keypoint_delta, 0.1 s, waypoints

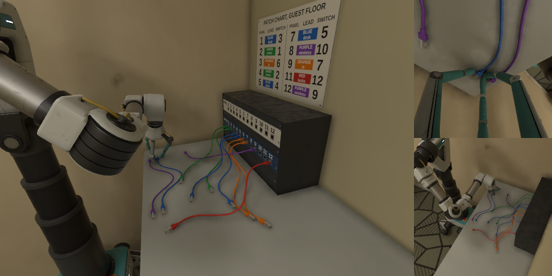R -267 429 798, -23 91 33, -88 -5 -47, 15, tips 0 -29 200, 6 3 199, -6 4 200. Base. Camera 1262, -3 40 92, 100 6 0

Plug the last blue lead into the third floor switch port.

R500501499487499493514501508t500505500i496498500m504498500 B500501500
